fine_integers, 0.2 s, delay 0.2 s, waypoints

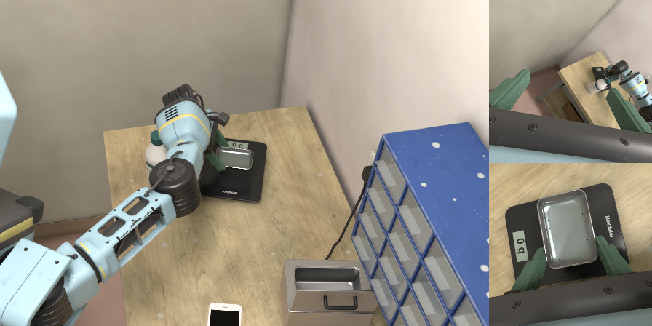R 699 -325 82, 15 -48 -86, -96 -28 -1, 69. L 383 298 461, 77 -39 -50, -20 -90 39, 110. Camera -326 -759 1296, 63 23 -74, 39 -92 5
69924,-32479,8209,22144,-16553,6083,6861,38288,29782,46094,23941,44,12297,11000

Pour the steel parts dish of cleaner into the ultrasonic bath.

69327,-33830,9672,22156,-16543,5989,5869,38274,29779,46099,23941,44,12299,11000
